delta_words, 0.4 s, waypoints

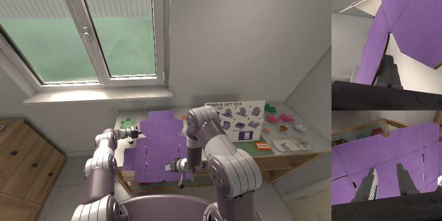R 29 778 306, -44 86 24, -90 -42 -15, 40. L -136 765 582, 94 16 31, -17 99 0, 0. Base. Camera 825, 0 69 72, 100 0 0

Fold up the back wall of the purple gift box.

R left 16 up 16 away 91 tipaway 12 cw 6 tipright 16 open 50 L right 0 tipaway 0 open 1 B500500500
